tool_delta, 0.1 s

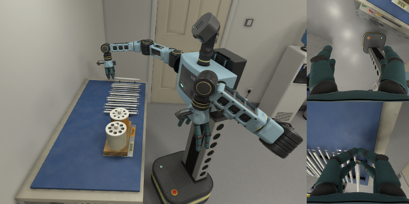R -281 724 1309, 14 97 -19, 2 19 98, 0, tips 18 -6 131, 19 7 131, -19 13 132, -19 -13 132. L 183 505 509, 0 100 0, -39 0 92, 112, tips 19 66 131, 19 -66 131, -19 -66 131, -19 66 131. Base. Camera 795, 4 58 81, 100 -7 0

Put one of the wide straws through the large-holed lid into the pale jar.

R485448450507508493500t500502499i500496499m500494498r500506498 L500500500500500500500 B500500500
